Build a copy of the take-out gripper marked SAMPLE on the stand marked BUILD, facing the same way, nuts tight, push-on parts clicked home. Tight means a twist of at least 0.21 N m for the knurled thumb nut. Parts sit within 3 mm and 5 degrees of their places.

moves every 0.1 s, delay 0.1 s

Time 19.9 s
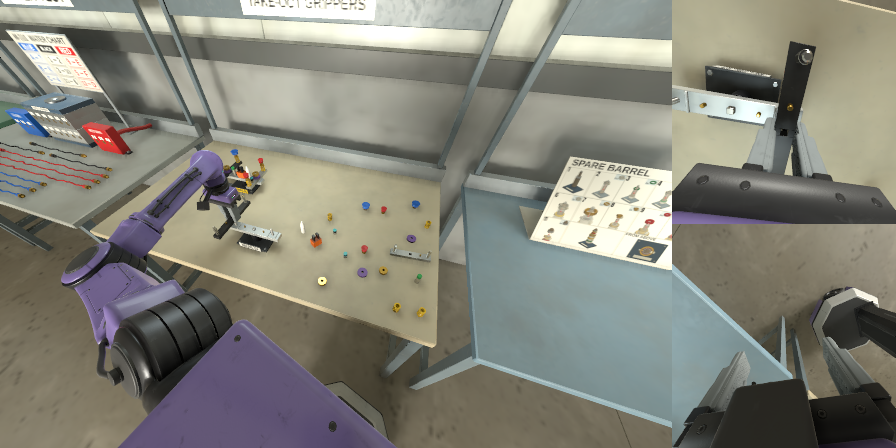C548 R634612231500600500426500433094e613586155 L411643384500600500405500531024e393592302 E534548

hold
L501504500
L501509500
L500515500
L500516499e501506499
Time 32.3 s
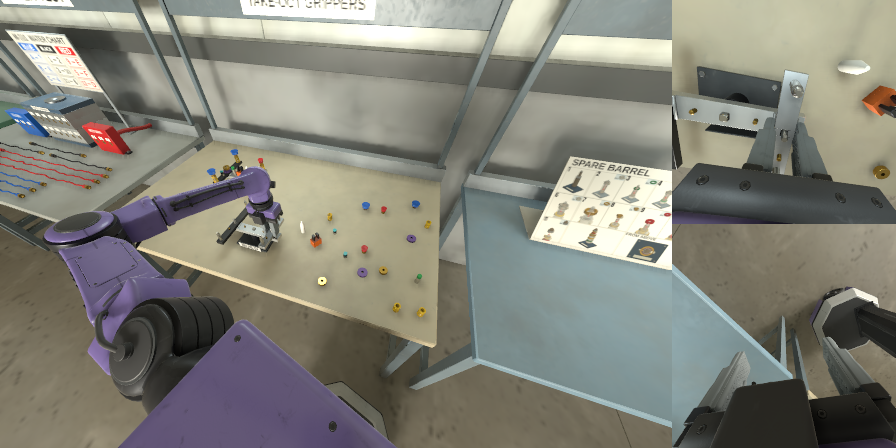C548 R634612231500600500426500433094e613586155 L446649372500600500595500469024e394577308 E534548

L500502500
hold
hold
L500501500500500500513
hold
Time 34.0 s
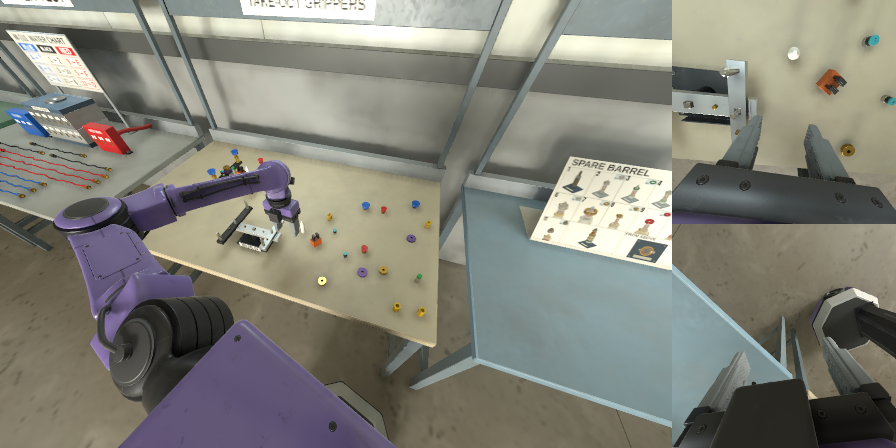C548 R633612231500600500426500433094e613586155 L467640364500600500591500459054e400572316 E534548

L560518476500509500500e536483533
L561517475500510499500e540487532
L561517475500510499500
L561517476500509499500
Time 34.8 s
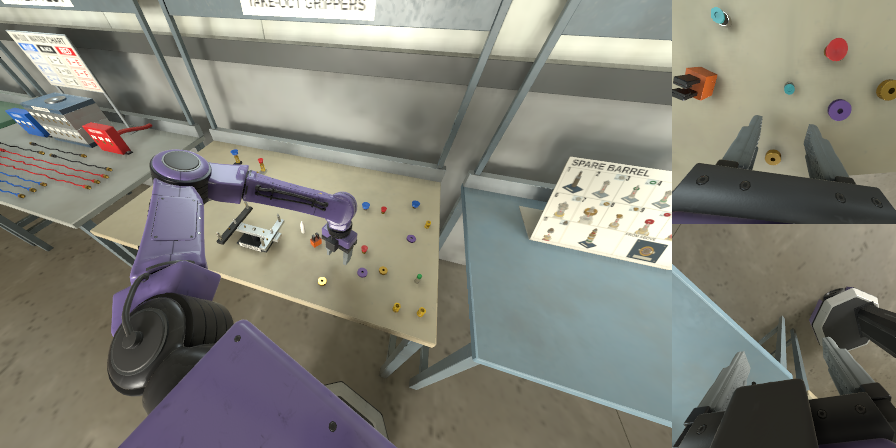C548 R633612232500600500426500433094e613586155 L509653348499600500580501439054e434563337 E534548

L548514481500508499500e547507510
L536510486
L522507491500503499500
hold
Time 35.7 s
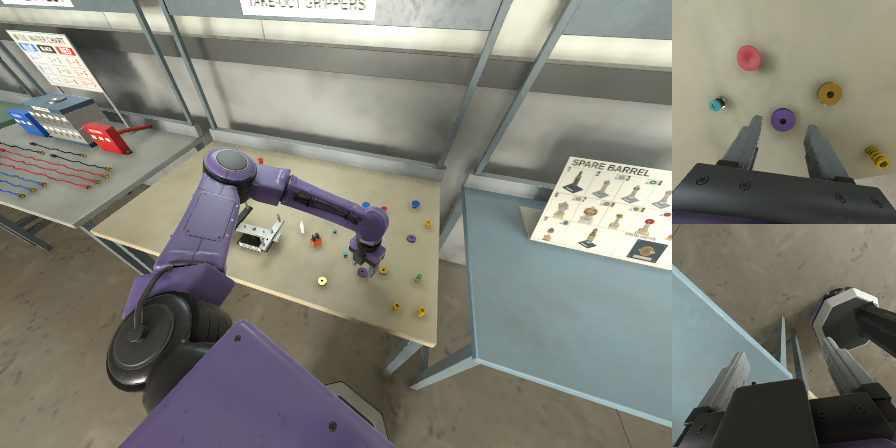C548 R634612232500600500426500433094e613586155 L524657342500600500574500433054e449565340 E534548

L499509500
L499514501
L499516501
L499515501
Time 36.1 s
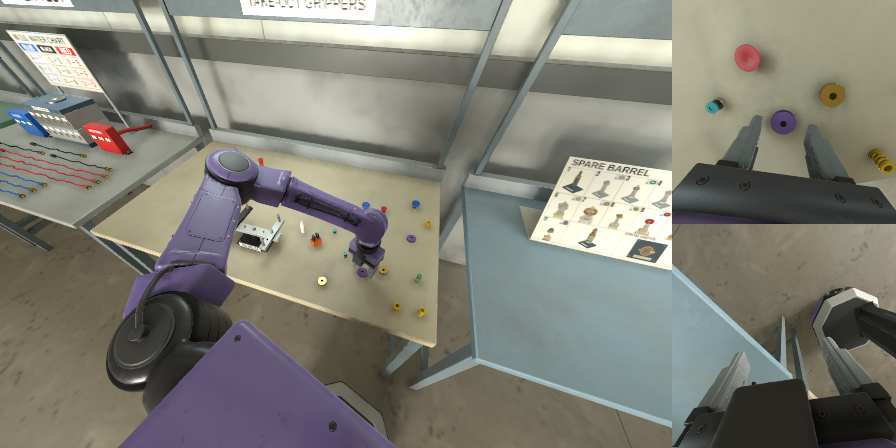C548 R634612232500600500426500433094e613586155 L524660343500600500574500433054e450567340 E534548

L499512500
hold
hold
hold
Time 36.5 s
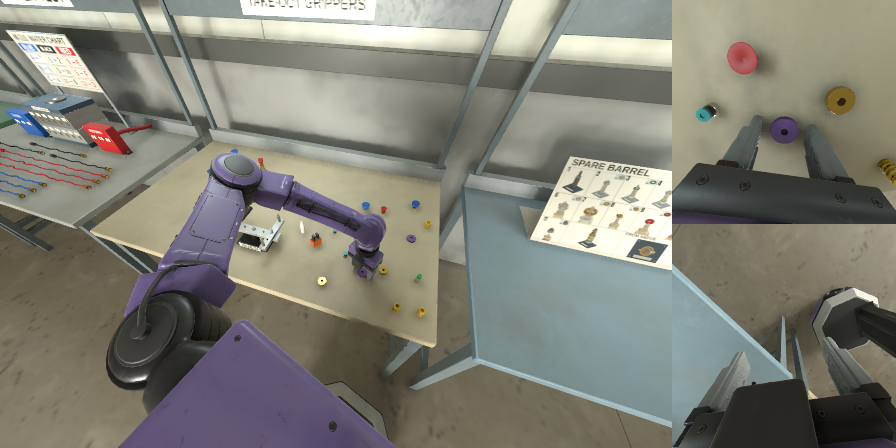C548 R634612232500600500426500433094e613586155 L524664343500600500574500433054e450568340 E534548

L500500500500500500460
L500500500500500500460
L500500500500500500464
hold
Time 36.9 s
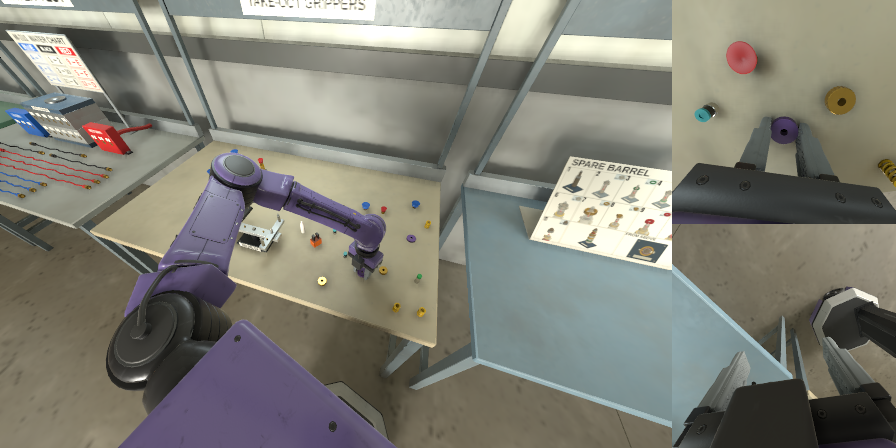C548 R634612232500600500426500433094e613586155 L524664343500600500574500433032e450568340 E534548

L500500500
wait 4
L499493500
L496485501500499500500
L485475506500496500500
L472469511500493500500e463486494
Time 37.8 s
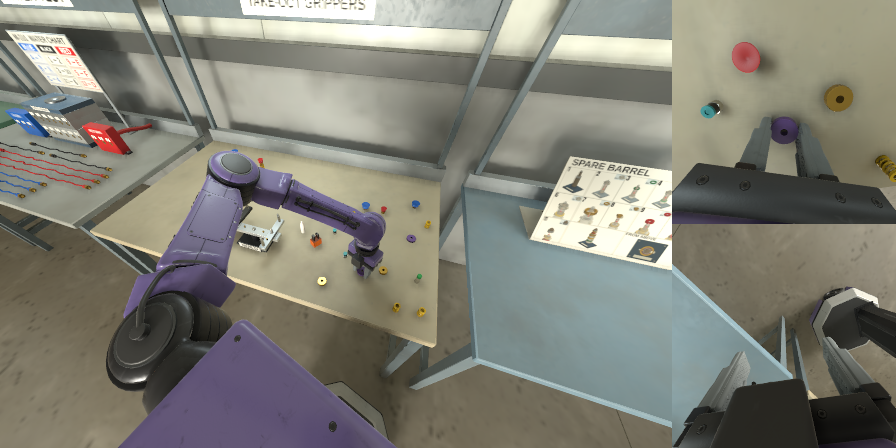C548 R633612231500600500426500433094e613586155 L522660343500600500575500434032e448566340 E534548

L456472516500490500500e449490490
L446477519500487500500e442496486
R499499500 L439482522500486501500e439499481
L437484523500485501500e441505477
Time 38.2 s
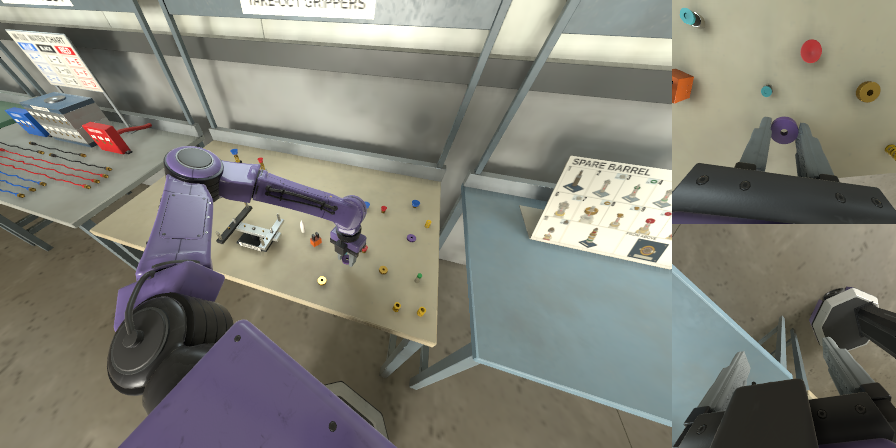C548 R634612231500600500426500433094e613586155 L505651349501600500584499445032e429563335 E534548

L437485523500485501500
L438485523499485501500
L437485523499485501500
L437485523500485501500
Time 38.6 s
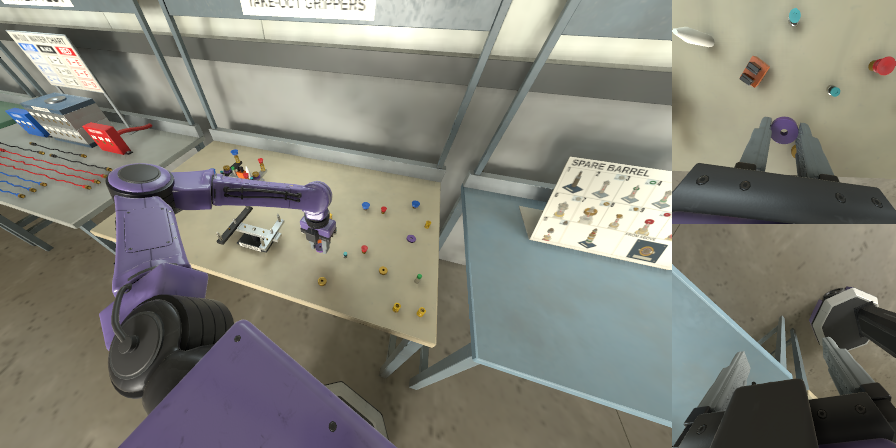C548 R633612231500600500426500433094e613586155 L484646357501600500592499461032e409567325 E534548

L437485523500485501500
L437485523500485501500
L437486523500485501500
L437487524500485501500
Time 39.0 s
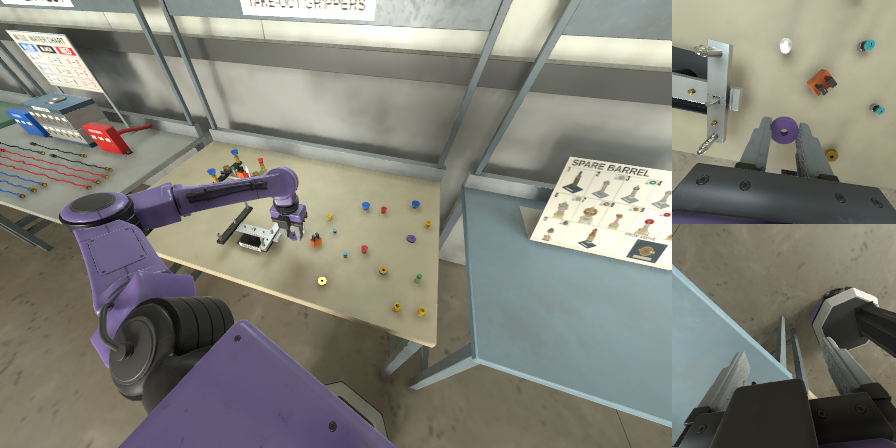C548 R633612231500600500426500433094e613586155 L462640365501600500598499478032e397574313 E534548

L436489524500485501500
L436490524500485501500
L435492524500485501500
L435493524500485501500
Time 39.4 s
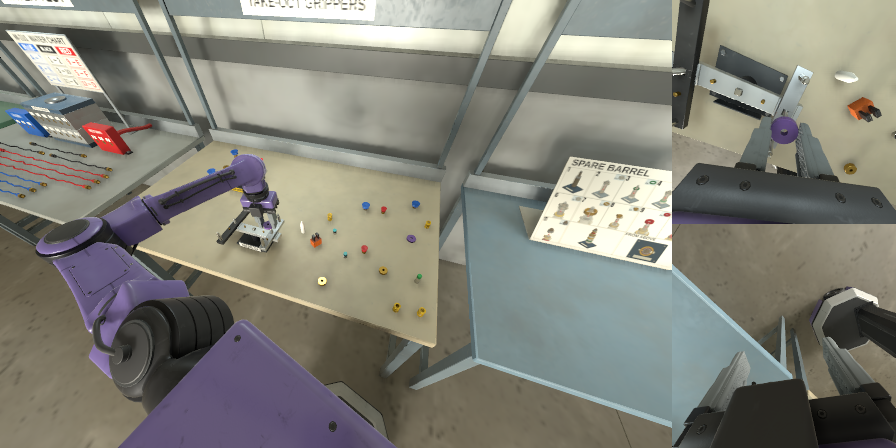C548 R633612231500600500426500433094e613586155 L440637373501600500600499496032e392580304 E534548

L435494524500484501500
L436494523500484501500
L442498521500486501500
L450504518500488501500
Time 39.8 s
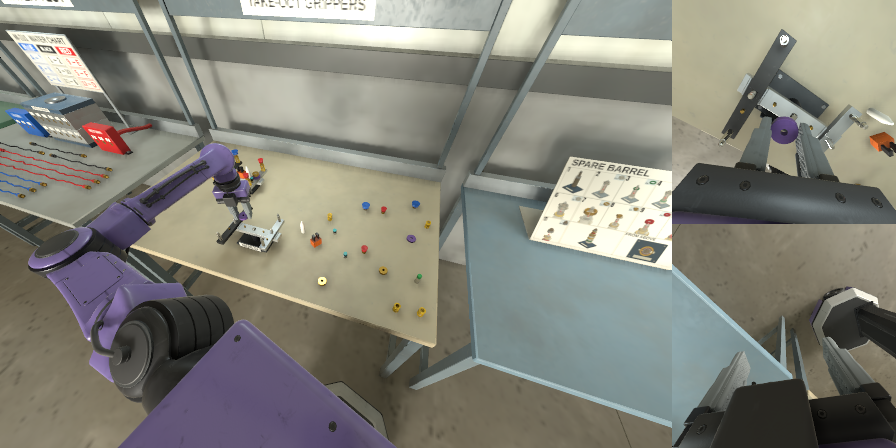C548 R633612231500600500426500433094e613586155 L419635381501600500599499514032e391581302 E534548

L467511512
L483514506
L495512502
hold
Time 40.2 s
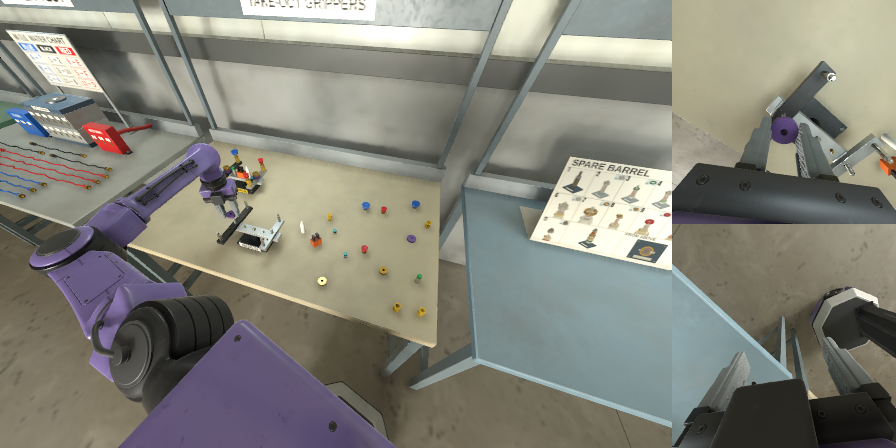C548 R633612231500600500426500433094e613586155 L410639384500600500598500521032e391581302 E534548

hold
hold
L500502499
L501505499
L501508499
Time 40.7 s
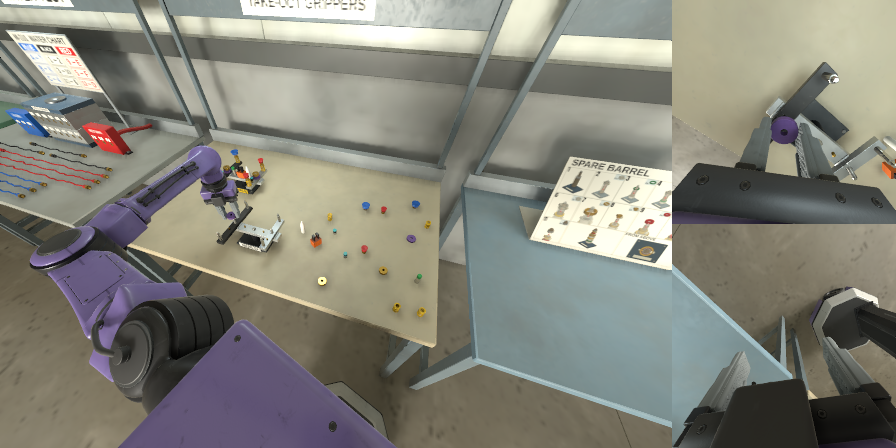C548 R633612231500600500426500433094e613586155 L410640384500600500598500521032e391581302 E534548

L501508500
L500508500
L500506500
L500504500
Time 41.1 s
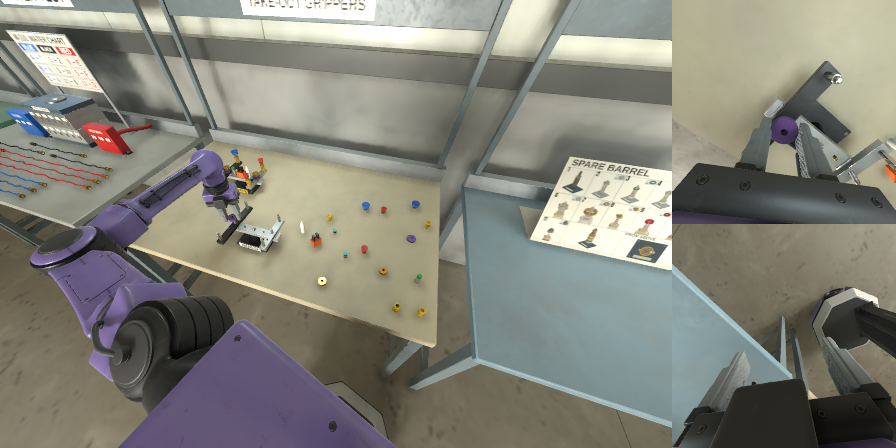C548 R633612231500600500426500433094e613586155 L411643384500600500598500521032e391581302 E534548

L500502500
hold
hold
hold
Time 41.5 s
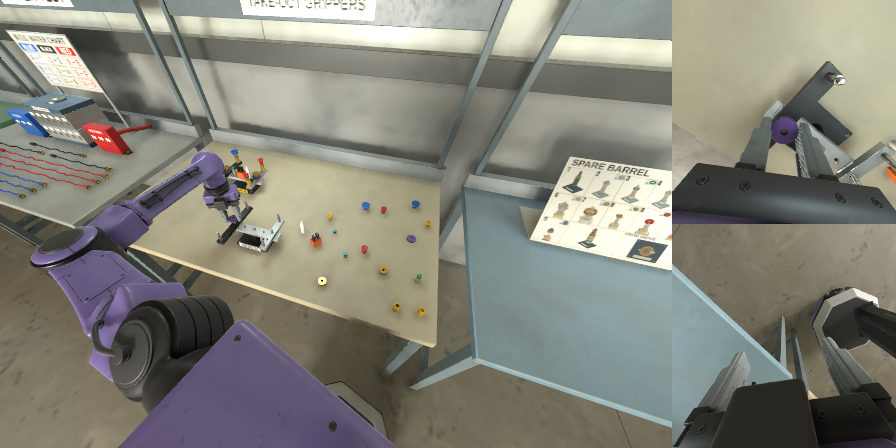C548 R633612231500600500426500433094e613586155 L411644384500600500598500521032e391581302 E534548

L500505500
L500510500
L500512500
L500510500
L500507500
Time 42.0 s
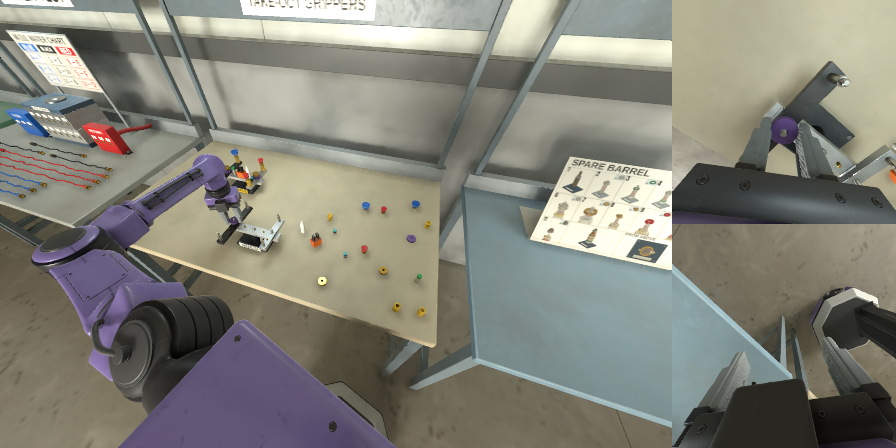C548 R633612231500600500426500433094e613586155 L411647384500600500598500521032e391581303 E534548

hold
hold
hold
L500501500500500500512
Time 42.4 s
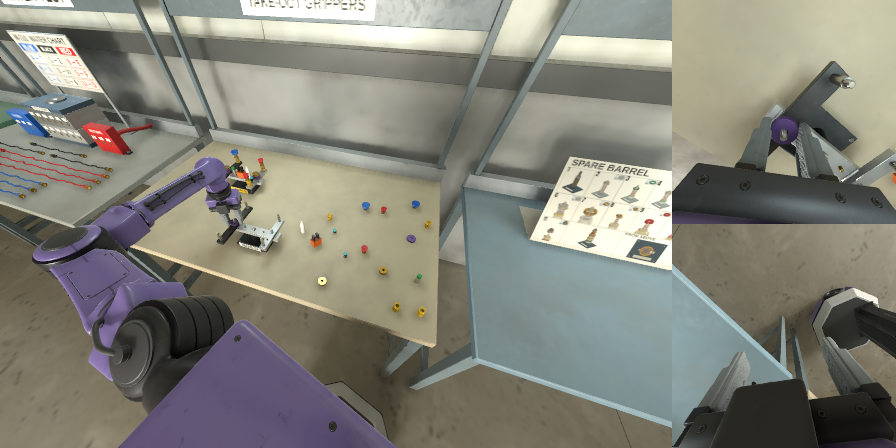C548 R633612231500600500426500433094e613586155 L411648384500600500598500521032e391581303 E534548

hold
hold
hold
L500498499
L500492500
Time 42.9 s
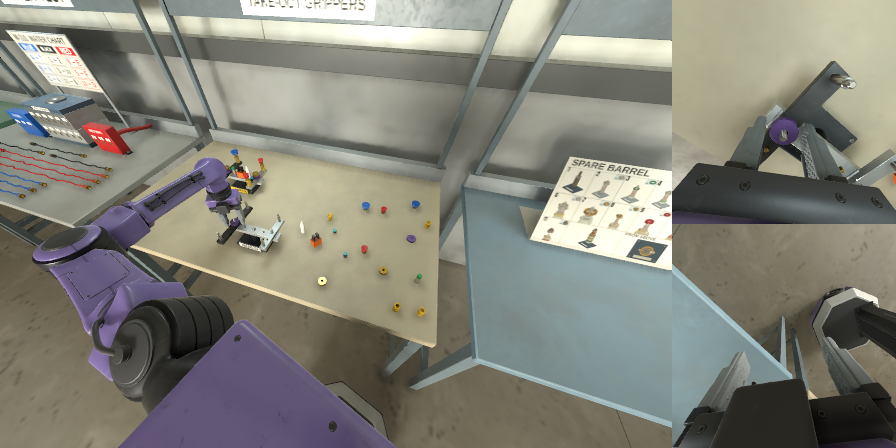C548 R633612231500600500426500433094e613586155 L411648384500600500598500521044e391581303 E534548

L501484499
L509471498
L519463494500500500504
L537470489
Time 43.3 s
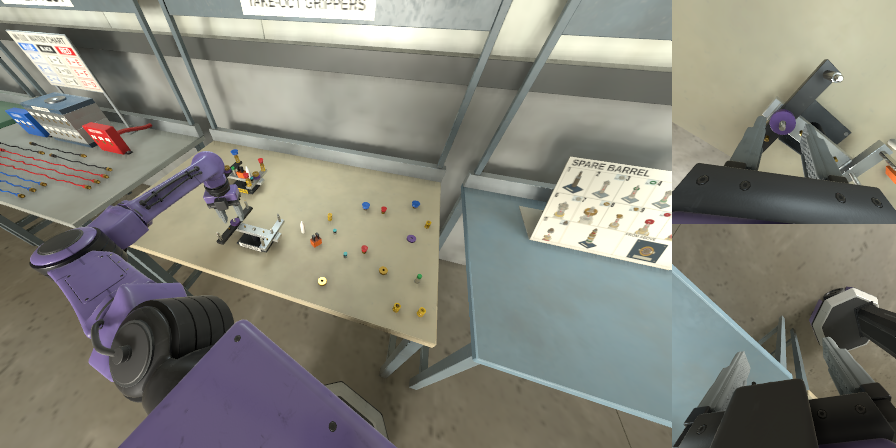C548 R634612231500600500426500433094e613586155 L413640383500600500598500521048e391581302 E534548

L552485483
L562498480
L565503479
L566505479
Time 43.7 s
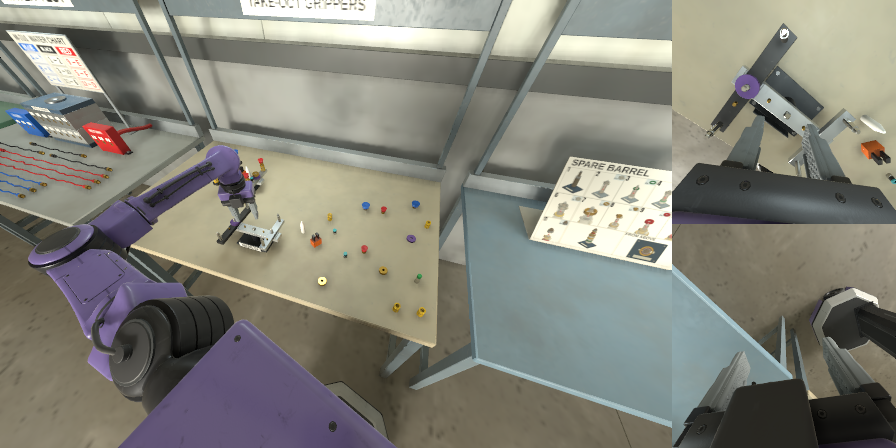C548 R633612231500600500426500433094e613586155 L432636377499600501598500521048e391580304 E534548

L566506479
L566507479
L566508479
L566511478
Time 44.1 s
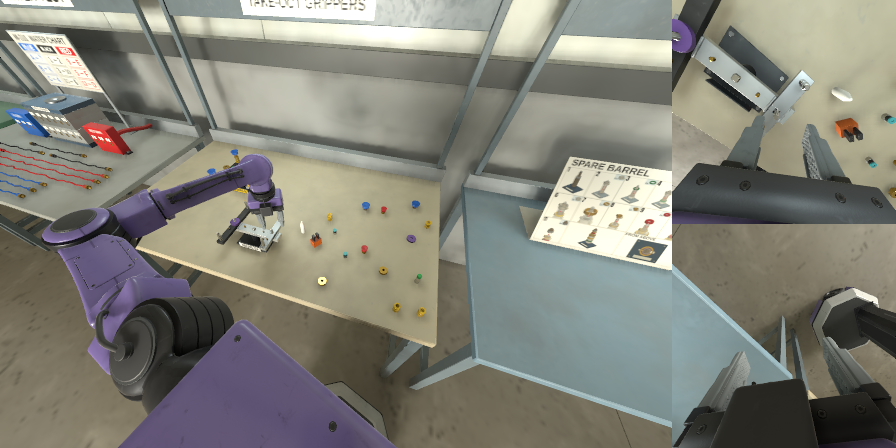C548 R633612231500600500426500433094e613586155 L455638370499600500598501521048e396575311 E534548

L565512479
L565513479
L565514479
L565515479
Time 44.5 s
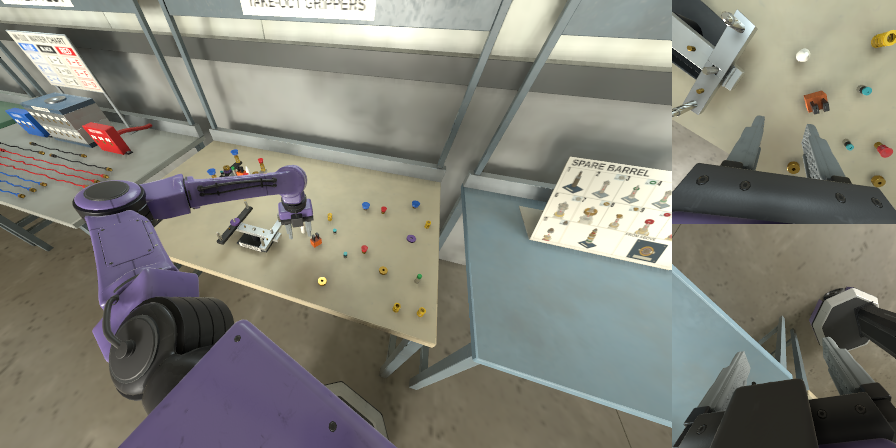C548 R633612231500600500426500433094e613586155 L478643363499600500598501521048e407567323 E534548

L565515479e548485531
L565515479e553490529
L565515479e557494526
L565514480
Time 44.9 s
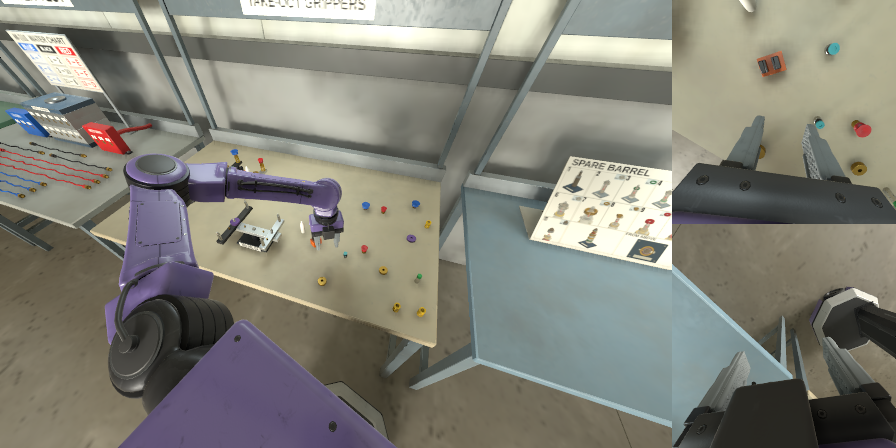C548 R633612231500600500426500433094e613586155 L500648356499600500598501521048e425563334 E534548

L565514479
L565514479
L565514479e563505509
L563514480e560510505
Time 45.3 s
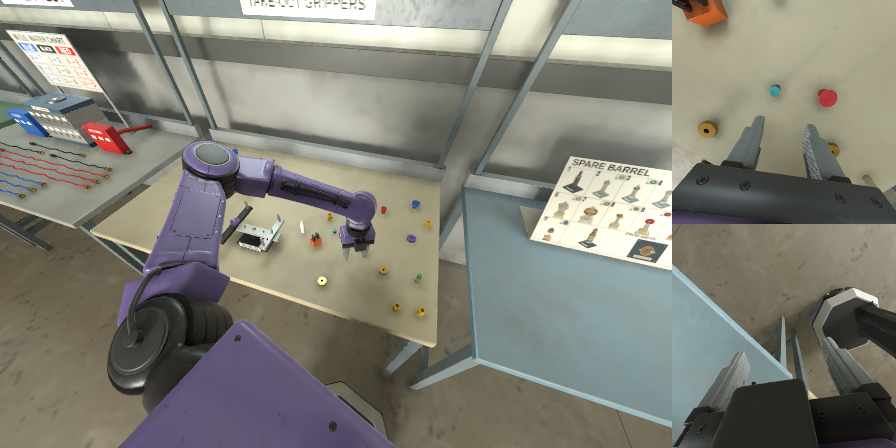C548 R633612231500600500426500433094e613586155 L522653349499600500598501521048e448562339 E534548

L559513482
L546510486
L532507490
L518503494
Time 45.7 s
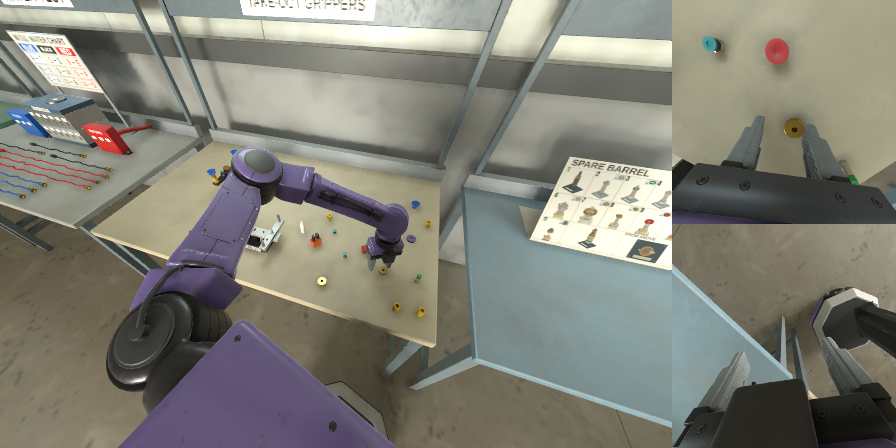C548 R633613231500600500426500433094e612587155 L539657344499600500598501521048e464565339 E534548

hold
hold
hold
hold
L500505501
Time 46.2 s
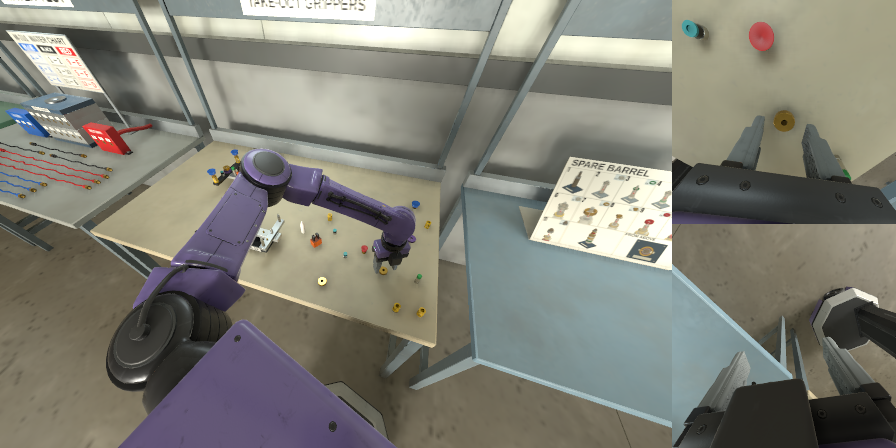C548 R633613231500600500426500433094e613587155 L541657343500600500598500521048e466565339 E534548

L500509502
L499514502
L500516501
L500515500
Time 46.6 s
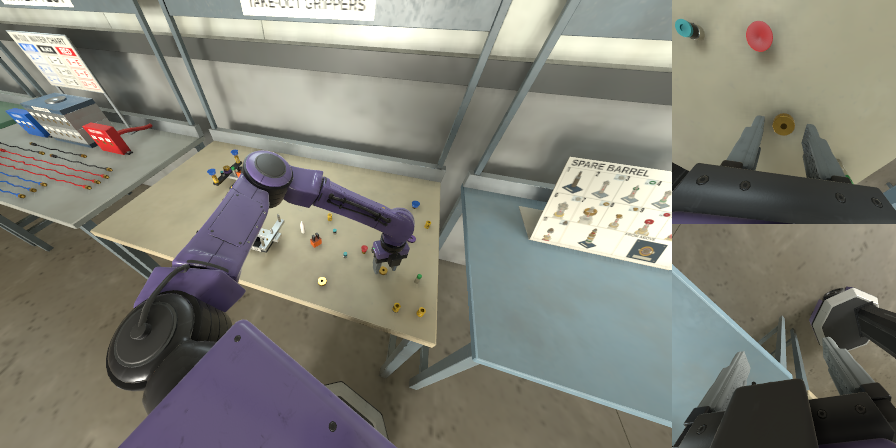C548 R633613231500600500426500433094e613587155 L541660344500600500598500521048e467567339 E534548

L500512500
hold
hold
hold
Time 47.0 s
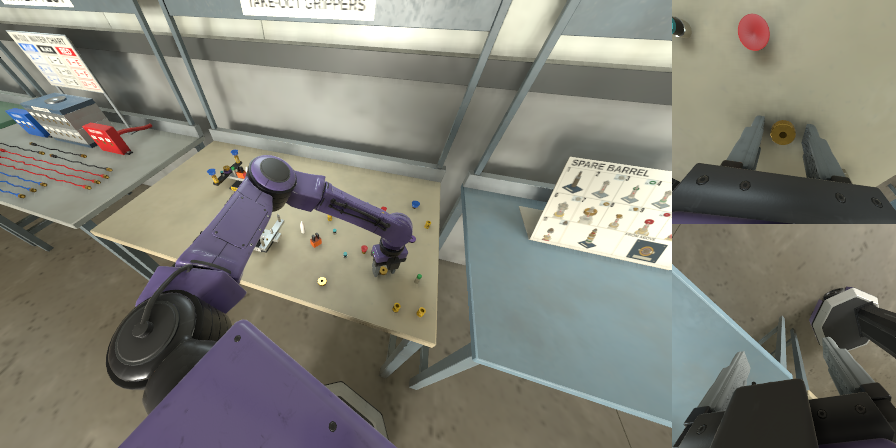C548 R633613231500600500426500433094e613587155 L541664344500600500598500521048e468569339 E534548

L499500500500500500460
L499500500500500500460
L500500500500500500460
L500500500500500500490
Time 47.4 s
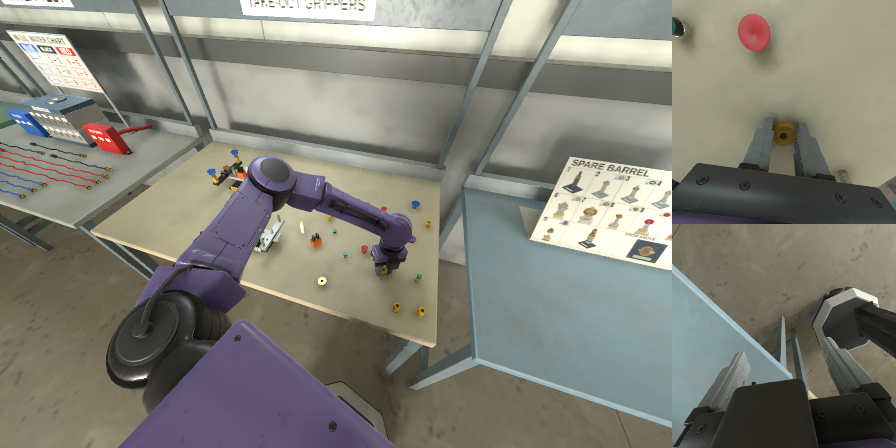C548 R633613231500600500426500433094e613587155 L541664344500600500598500521025e468569339 E534548

L500500500500500500490
L500500500500500500490
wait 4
L499493500
L496485501500498500500e491493501
L484475505500493500500e479485502
